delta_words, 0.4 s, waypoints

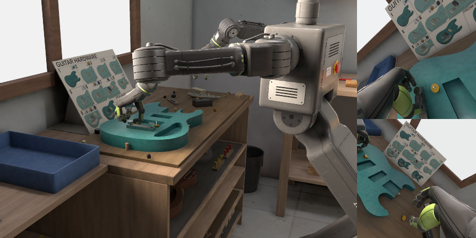R 97 311 1632, 0 100 -1, -96 0 29, 27, tips 15 26 124, 24 68 125, 6 68 125, -10 40 66, -21 39 60. L -165 427 1331, 1 100 1, 98 0 -18, 12, tips 18 -28 106, 18 -66 108, 7 -43 74, -10 -40 66, -22 -39 60. Base. Camera 496, 0 29 96, 100 -1 0

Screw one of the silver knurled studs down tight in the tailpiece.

R away 1 tipaway 0 open 1t500500500i500500500m500500500r500500499l500500500 L right 2 down 1 tipnear 1 ccw 54 close 1t501500500m500500500r500500500l500500500 B500500500
